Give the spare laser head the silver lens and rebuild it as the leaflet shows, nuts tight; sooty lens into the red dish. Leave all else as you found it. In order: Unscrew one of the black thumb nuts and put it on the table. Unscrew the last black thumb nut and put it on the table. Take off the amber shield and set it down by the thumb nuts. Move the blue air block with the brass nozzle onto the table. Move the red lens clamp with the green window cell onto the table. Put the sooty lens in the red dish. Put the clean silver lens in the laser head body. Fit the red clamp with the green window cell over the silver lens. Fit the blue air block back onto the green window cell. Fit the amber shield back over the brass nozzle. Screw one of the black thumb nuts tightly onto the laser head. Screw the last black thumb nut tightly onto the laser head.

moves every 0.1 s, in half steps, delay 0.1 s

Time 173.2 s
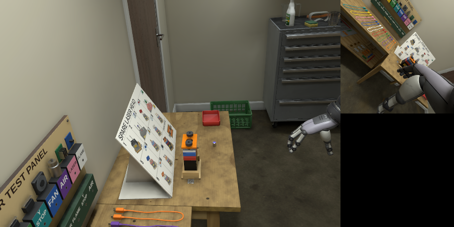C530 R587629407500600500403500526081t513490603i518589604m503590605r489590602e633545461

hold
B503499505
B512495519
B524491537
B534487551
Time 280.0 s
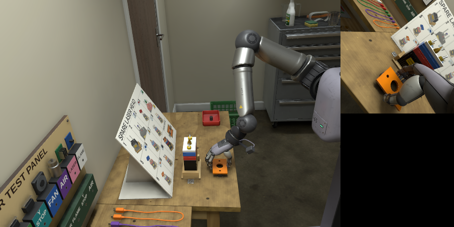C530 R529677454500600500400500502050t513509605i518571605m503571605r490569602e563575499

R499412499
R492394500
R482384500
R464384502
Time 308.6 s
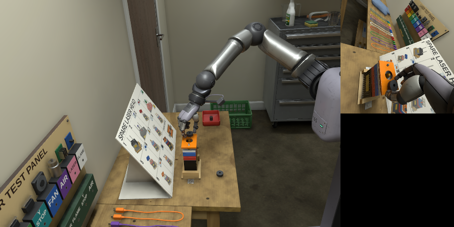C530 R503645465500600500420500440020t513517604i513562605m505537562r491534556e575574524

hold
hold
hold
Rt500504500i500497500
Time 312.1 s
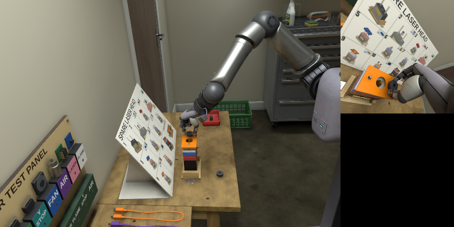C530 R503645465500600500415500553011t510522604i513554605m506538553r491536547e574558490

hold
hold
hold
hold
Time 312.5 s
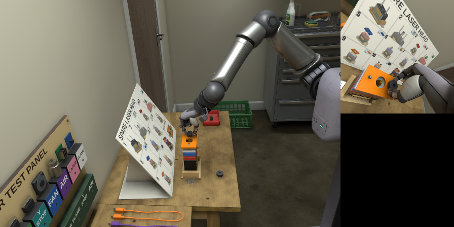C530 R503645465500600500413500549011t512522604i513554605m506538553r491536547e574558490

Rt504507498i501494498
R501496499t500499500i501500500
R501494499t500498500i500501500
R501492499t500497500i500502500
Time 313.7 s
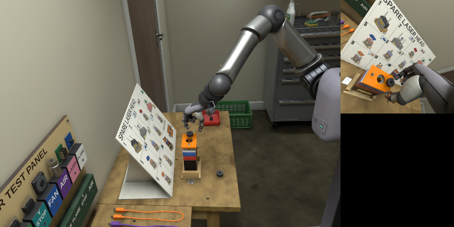C530 R509638461500600500410500543022t512515604i513563605m506537561r492534554e579554492

R591554434500470500500r500500501e517484466
R584576441500468500500e501498453
R568598453500468500500e480514448
R552612465500470500500e460532450
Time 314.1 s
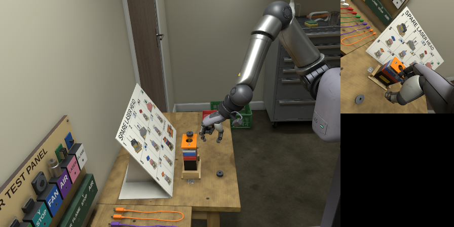C530 R523647450499600500404499527023t512515604i513564605m506537562r492534555e582551487

R534622478499474499500e441552459
R518620487499480499500e431566471
R507602493
R503576497
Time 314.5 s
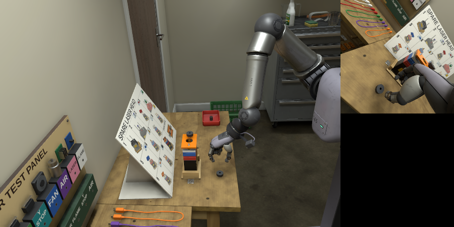C530 R529667447500600500401500512023t512515604i513564605m506537562r492534555e574558480

R501544499
hold
hold
hold
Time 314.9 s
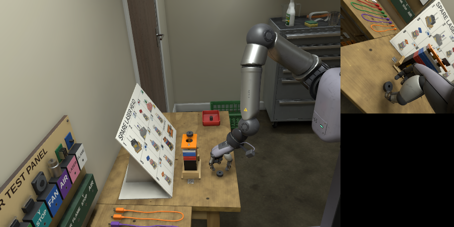C530 R529675447500600500401500511023t512515604i513564605m506537562r492534555e568566478

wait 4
R500498500
hold
hold
R500512500
R500522500
R500530500
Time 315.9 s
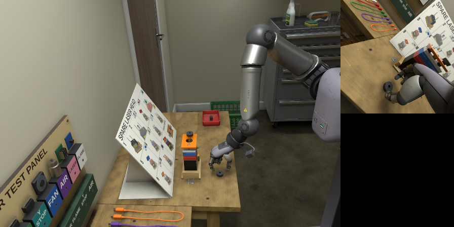C530 R529675447500600500401500511023t512515604i513564605m506537562r492534555e567566478

R500528500
R501520501
R503510500
hold
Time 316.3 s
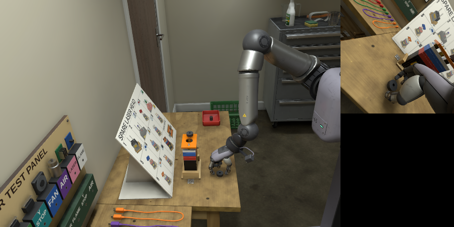C530 R528680447500600500401500511023t512515604i513564605m506537562r492534555e565570478

Rt500504500i500496500
Rt500505500
Ri500496500
Rt500504500i500496500
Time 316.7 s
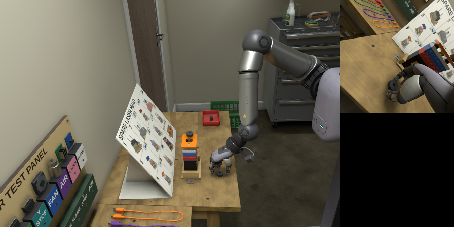C530 R529680447500600500401500511017t512519604i513560605m506537562r492534555e564570478

Ri500496500
Rt500503500i500496500
Rt500503500i500496500
Rt500501500i500498500
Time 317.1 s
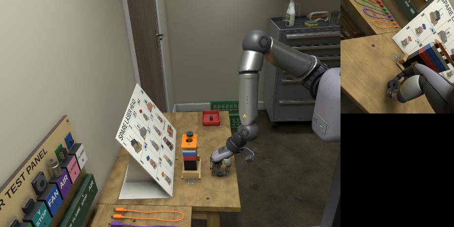C530 R529680447500600500401500511012t513522604i513556605m506537562r492534555e564570478

Rt500503499i500496499
Rt501507498i501492498m500500498r500500498
Rt501511497i501490497m500500497
Rr500500497
Rt501511498i502489497m500500497
Rr500500498
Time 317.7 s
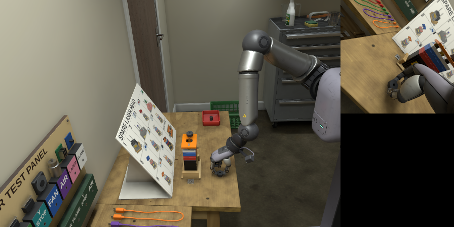C530 R529680447500600500401500511011t513523604i513555605m506537560r492534553e564570478

Rm500500497r500500498
Rr500500498
hold
R501490499m500500498r500500498
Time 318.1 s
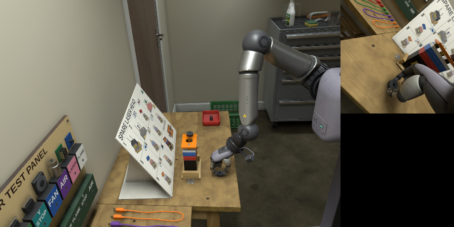C530 R529680447500600500401500511010t513523604i513555605m506537557r492534551e564570478

R501472499
R500446500
R500416500m500500498r500501498
R500394500500496500500
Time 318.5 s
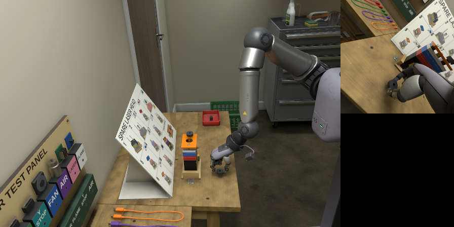C530 R528676447500600500401500511010t513523604i513555605m506537555r492534549e566567479

R499378499500488500500
R492374500500478500500
R474376501500468500500m500501499r500501500
R452388506500460500500
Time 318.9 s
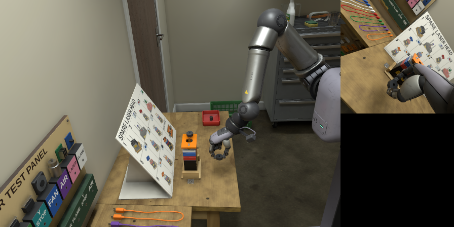C530 R528657447500600500400500506010t513523604i513555605m506537553r492535547e579554483

R425406506500456500500
R403434509500456500500
R390464512501456501500
R399492516501462501500
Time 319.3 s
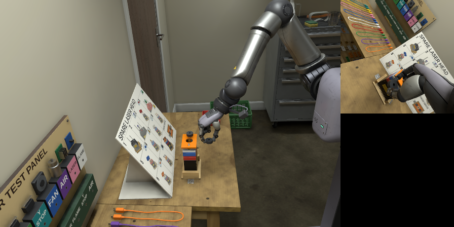C530 R517641448500600500402500482011t513523604i513555605m506538552r492536547e583551493

R421512514501470501500
R451518509501480501500
R476512503501488501500
hold
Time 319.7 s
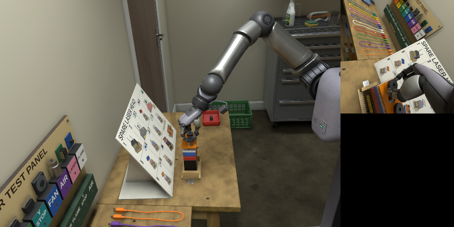C530 R502641450500600500407500464011t513523604i513555605m506538552r492536547e574561503

hold
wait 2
R503500497
hold
R503504497
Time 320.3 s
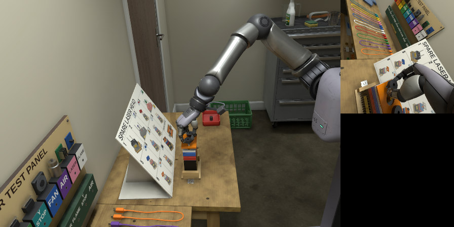C530 R501642451500600500407500462011t513523604i513555605m506538552r492536547e573563503

R503506497
R501510499e494508503
R501512499500506500500e496502493
R501508499500538500500e506476446
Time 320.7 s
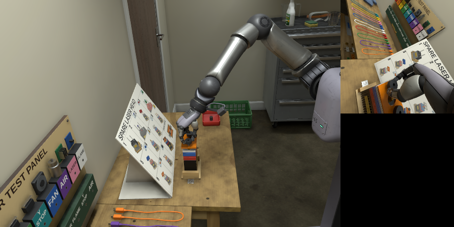C530 R501643450500600500407500462011t513523604i513555605m506538552r492536547e572563503

R501506499500574500500e517458396
R500500497500604500500
R500500497501620501500
R499498499501600501500
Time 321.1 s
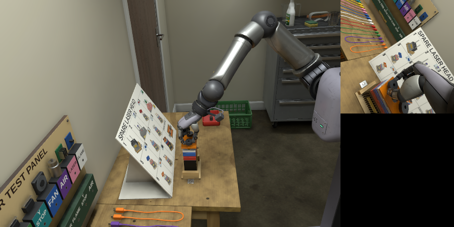C530 R502644450500600500400500495011t512523604i513554605m506538552r492536547e574558490

R500494500501560501500t504511497i501491497r500501499
R501494499
R501494499500508500500
hold
